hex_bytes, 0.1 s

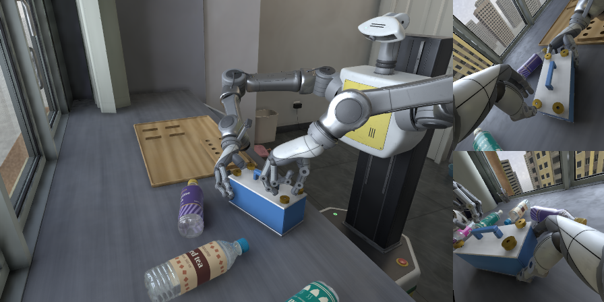R 49 481 755, 53 58 -63, -76 0 -65, 85, tips 10 0 134, 26 105 137, 8 98 136, -11 46 60. L 137 389 607, 0 100 1, 99 0 -16, 28, tips 15 -28 134, 25 -73 136, 7 -73 136, -11 -44 71. Base. Camera 521, 0 43 90, 100 0 0

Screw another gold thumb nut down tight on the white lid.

7FE7FE7FC80080080053980080080080080080080080080080080080080B8027F880480861DBA3800800800800800800800800800800800800800800800
